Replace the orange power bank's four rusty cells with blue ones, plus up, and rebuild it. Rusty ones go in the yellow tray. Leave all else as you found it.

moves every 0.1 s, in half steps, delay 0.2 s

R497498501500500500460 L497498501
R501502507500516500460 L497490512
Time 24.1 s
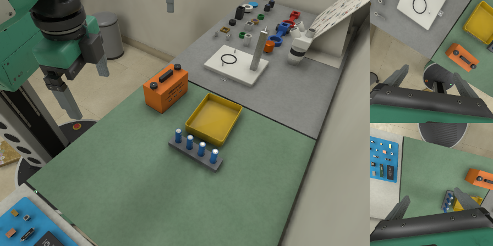C550 R458577332501600500519500598110e405536256 L494580438500600500481500402110e460538524

R505510518500540500460 L496478533
R509516530500566500460 L497470557
R513522541498588499461e532478527 L496468579
R516524544498598499500e534472532 L494472593
R516524544500600500500e534476532 L493482602
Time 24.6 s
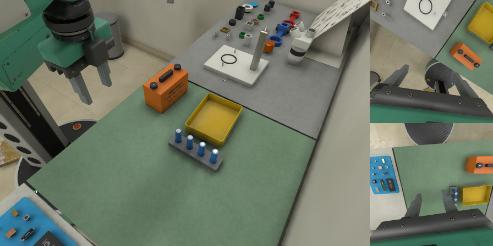C550 R460580337500600500554500584037e408535258 L494575448500600500481500402110e456539529

R516526544500602500500e535478535 L495490602
R516526544500602500500e536478537 L495496598
R516524544501602498500e532478536 L495500583
R516524544499602497500e533478539 L495500561
R515526541498602499500e534478543 L496498535
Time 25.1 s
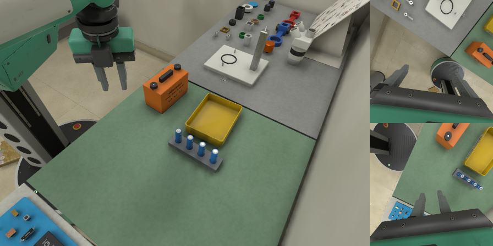C550 R465587350500600499600500503030e417528268 L493572475500600499481499402110e441545545

R515526541500602500500e533478545
R517526542501602498500e530478546
R517526542501602498500e529476548
R514526543501602498500e528476551 L496498498500500500500
R514524543498602499500
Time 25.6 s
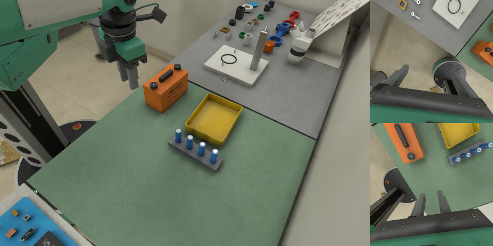C550 R470595362500600499559500419030e426521280 L493572481500600500481500402110e436548548

R515524541498602499500 L498498499
R517524542501602498500
R517526542501602498500e523478562
R517526542500602500500e522474570
R515524541498600499500e520478570
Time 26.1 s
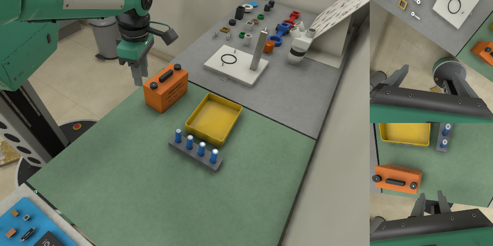C550 R475603374500600500466500406030e434515295 L493572482500600500481500402110e435548548

R515524541498598499500e518482569
R513520534501586498500
R509514526501566498500
R504508515500540500500
R500502504500516500500
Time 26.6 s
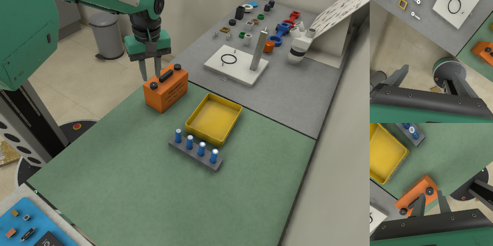C550 R479610385500600500406500467030e438509314 L493572482500600500481500402110e436548548

hold
hold
hold
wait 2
R494498498 L494496498
hold
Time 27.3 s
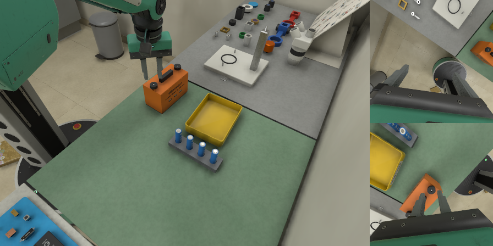C550 R480610387500600500402500478030e439508317 L493572482500600500481500402110e436548548

hold
hold
R498506499500512500500
R499516502500524500500
R499526502500526500500
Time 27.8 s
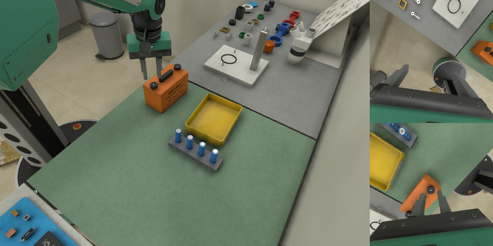C550 R480610386500600500402500479030e438507317 L493572481500600500481500402110e435548549

R498532499500522500500
R498536499500514500500
R498532499
R498516499
R496504498
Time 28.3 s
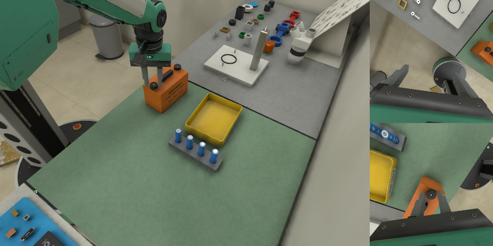C550 R480619387500600500400500498030e441509322 L493572481500600500481500402110e435548549

hold
R498498499500500500484
hold
hold
hold
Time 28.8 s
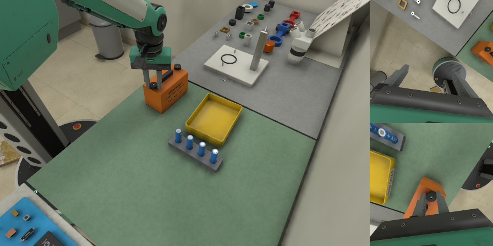C550 R480620387500600500400500498024e442510322 L493572481500600500481500402110e435548548

R498498499501492498500
R498498499501454498500
R498498499500422500500
R498498499502442501500
hold
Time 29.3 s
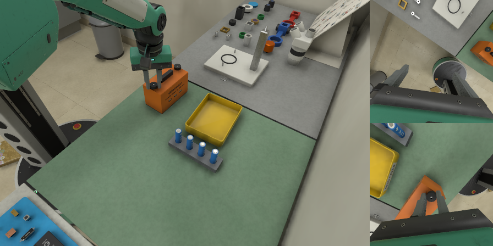C550 R480620387500600499403500475023e442511321 L493572481500600500481500402110e435548548

hold
R498498499500500500500
R498498499500492500506
R498498499500450500500
R498498499502406501500
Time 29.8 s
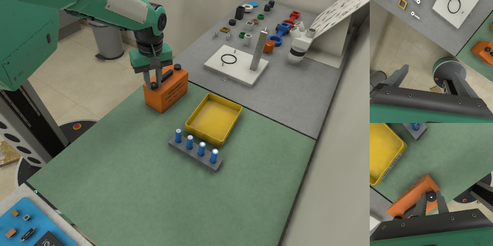C550 R480620387500600500409500458023e443514318 L493572481500600500481500402110e435548549

R498498499502386501500
R498498499502384501500
R498498499502384501500e510536476
R498498499503384499500
R498498499503382499506
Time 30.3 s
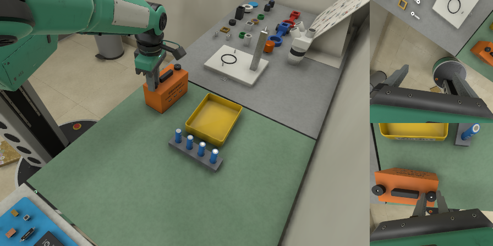C550 R480620387500600499479499402024e446523311 L493572481500600500481500402110e435548549

R496498498502382501500
R498498499502384501500e507532483
R498498499502382501500
R498498499502382501500
R498498499502382501500e506528487
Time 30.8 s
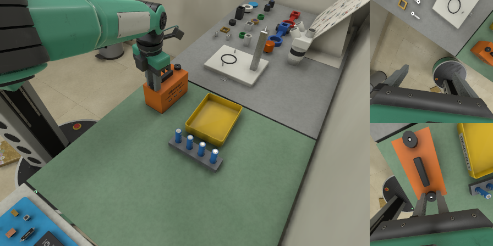C550 R480620387500600499571499430024e448531306 L493572481500600500481500402110e435548549

R496498498504384502500
R496498498502384501500
R498498499502382501500e505526493
R498498499502382501500
R498498499502382501500
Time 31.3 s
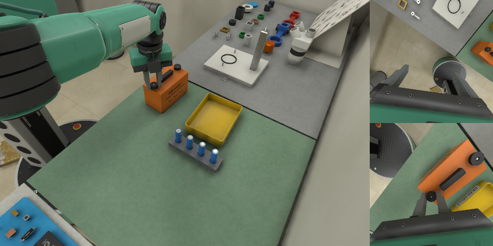C550 R480620387500600500590500544024e449539302 L493572481500600500481500402110e435548549

R498498499500384500500e503518497
R498498499500382500500
R498498499502382501500
R498498499502384501500e503518497
R498498499502392501510
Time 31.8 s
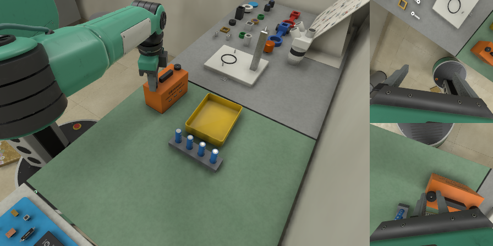C550 R480620387500600500499500600024e450545301 L493572481500600500481500402110e435548548

R498498499501432498506
R496498498501476498500
hold
R498500499500508500500
R498500499500550500500
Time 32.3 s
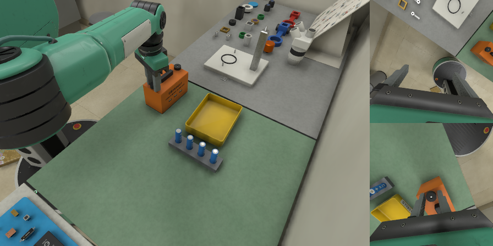C550 R480620387500600500440500580030e451548300 L493572481500600500481500402110e435548549

R498498499500594500500e499486506
R496498498500612500500
R496498498500614500500
R498498499500616500500e499482508
R498498499498616499500
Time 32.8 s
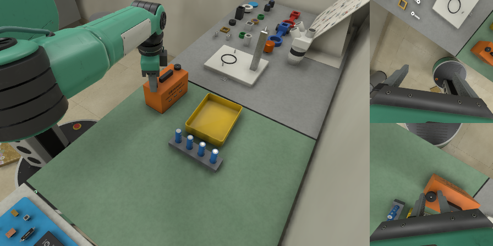C550 R480620387500600500506500600030e450545300 L493572481500600500481500402110e435548549

R498498499498616499500
R499498497500618500500e499482508
R499498497500618500500
R496498498500616500500
R496498498498616499500e497476512
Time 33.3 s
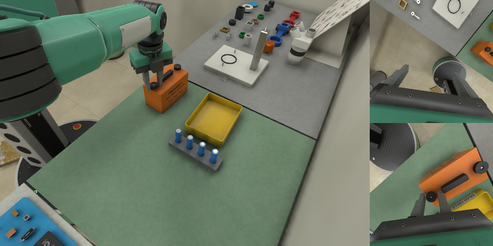C550 R480620387500600500592500539030e450540302 L493572481500600500481500402110e435548548

R498498499498614499500
R498498499499616497500e494470513
R496498498500616500500
R498496499500616500500
R499498497498616499500e494470519
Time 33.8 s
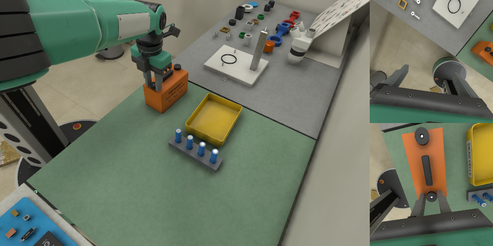C550 R480620387500600500576500435030e448533305 L493572482500600500481500402110e435548549

R498498499498614499500
R497498501500616500500
R496498498500616500500e492466523
R497498497498618499500
R498498499498616499500
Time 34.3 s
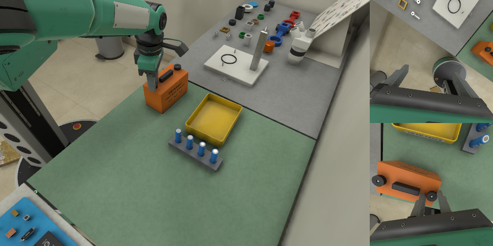C550 R480620387500600500475500403030e446525310 L493572482500600500481500402110e435548548

R498498499498614499500
R498498499500614500500
R498498499500608500497
R497498497500568500500
R497498497500524500497
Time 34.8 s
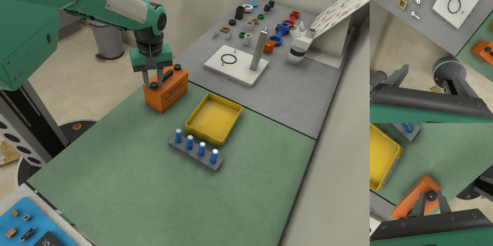C550 R480620387500600500405500469030e443514318 L493572481500600500481500402110e435548549

hold
R498498499500500500497
hold
R498498499500498500497
hold
R496498498500500500500
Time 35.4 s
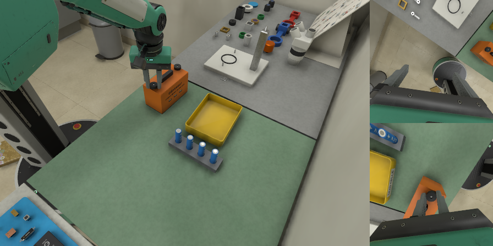C550 R480620387500600500400500499024e442511321 L493572481500600500481500402110e436548548

hold
hold
R496498498500450500500
R498498499500400500500
R498498499502386501500e516540468
R498498499502386501500
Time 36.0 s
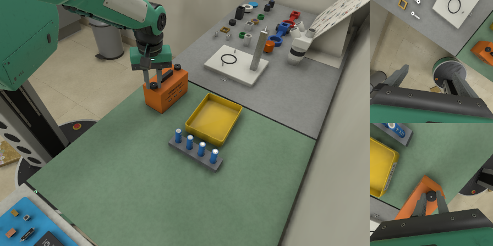C550 R480620387500600499404500472024e443512319 L493572482500600500481500402110e435548548

R498498499502384501500
R498498499502384501500
R498498499503384499500
R498498499503384499500e511538481
R498498499502384501500
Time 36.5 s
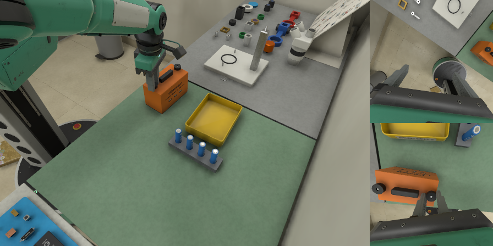C550 R480620387500600499481499402024e446523311 L493572481500600500481500402110e435548548

R498498499502384501500e508532486
R498500499502382501500
R497500501503382499500
R497500501502384501500e506532485
R497500501502384501500
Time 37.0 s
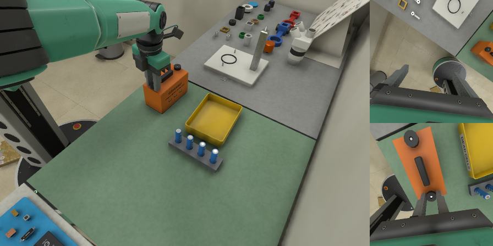C550 R480620387500600499580499440024e448532306 L493572481500600500481500402110e435548549

R497500501504382502500e505528489
R497500501504384502500
R497500501502384501500
R497500501502382501500e505526493
R497500501502382501500
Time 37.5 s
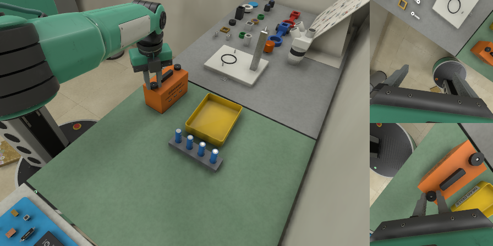C550 R480620387500600500589500545024e449539302 L493572481500600500481500402110e435548548

R497500501502384501500
R497500501502382501500e503520497
R498500499502384501500
R498498499502384501500
R498498499502394501506
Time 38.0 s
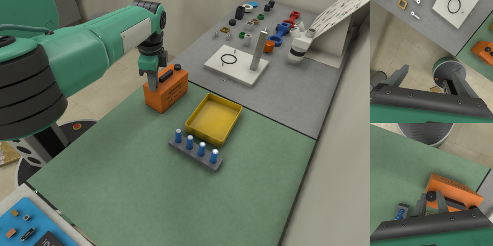C550 R480620387500600500498500600024e450545301 L493572481500600500481500402110e435548549

R498500499502434501500e502508501
R498500499500478500500
R496498500500496500500
R496498498500508500500
R496498498501550498500
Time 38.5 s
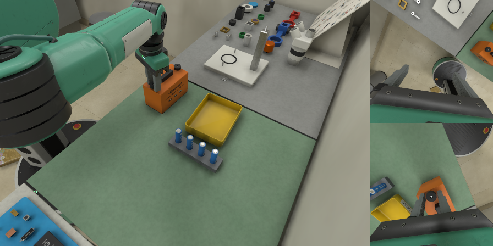C550 R480620387500600500440500580030e451548300 L493572481500600500481500402110e435548548

R498498499501594498500
R498498499500612500500
R498498499500616500500e499484506
R498498499498616499500
R496498498498616499500e499478508
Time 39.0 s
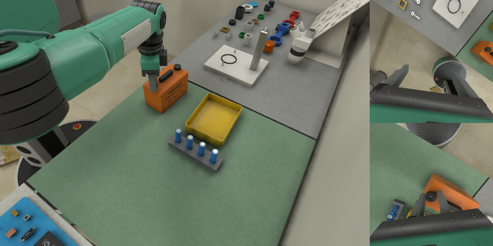C550 R480620387500600500506500600030e450546300 L493572481500600500481500402110e435548548

R496500498500616500500
R499498497500616500500e497480507
R499498497500616500500
R498496499500616500500
R498498499498616499500e498476510
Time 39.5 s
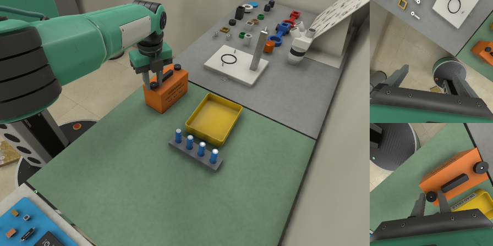C550 R480620387500600500592500539030e450540302 L493572481500600500481500402110e435548549

R496498498498616499500
R496498498498616499500
R498498499500616500500e495474515
R499498497500618500500
R498498499498614499500
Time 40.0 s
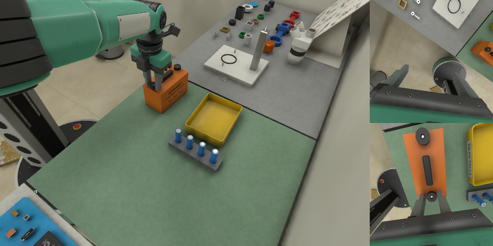C550 R480620387500600499583500444030e449534305 L493572481500600500481500402110e435548549

R498498499498616499500
R496498498498616499500e493468521
R496498498499616497500
R498498499498616499500
R498498499500616500500e492466529
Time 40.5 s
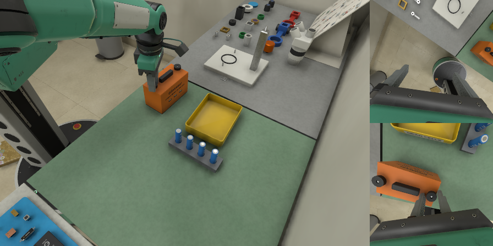C550 R480620387500600500475500403030e446525309 L493572481500600500481500402110e435548548

R499498497500616500500
R496498498498614499500
R496498498498606499497
R498498499500566500500
R499498497500522500497
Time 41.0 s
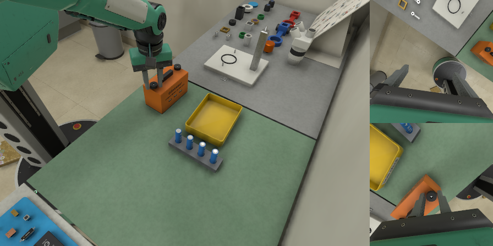C550 R480620387500600500402500479028e443514317 L493572481500600500481500402110e435548549

hold
R497498497500500500497
hold
R498498499500498500497
hold
hold
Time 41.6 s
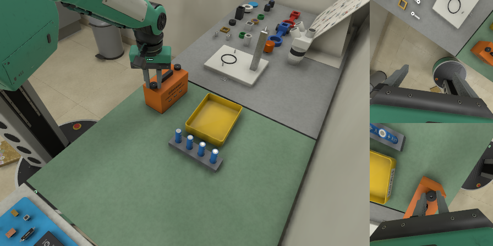C550 R480620387500600500400500499024e442511320 L493572481500600500481500402110e436548548

R498498499500450500500
R496498498502402501500
R498498499502386501500
R498498499502384501500e515540471
R498498499502382501500
